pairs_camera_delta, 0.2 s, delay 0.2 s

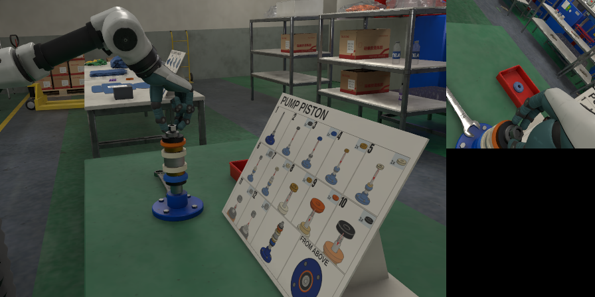R -113 -53 902, 3 96 28, 76 -20 62, 20, tips 15 29 125, 24 65 126, 6 64 125, -9 40 64, -21 39 58. Base. Camera 1209, -4 -96 -29

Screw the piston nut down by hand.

position x=+1 y=+0 z=+0 rotation rx=+0.1 ry=-16.3 rz=-4.7 grip=-20 thumb thumb_x=+1 thumb_y=+15 thumb_z=-4 index index_x=-1 index_y=-8 index_z=-2 middle middle_x=+0 middle_y=-7 middle_z=-3 ring ring_x=+0 ring_y=+0 ring_z=-2 little little_x=+1 little_y=+0 little_z=-1 | base forward=+0 left=+0 turn_left=+0.0
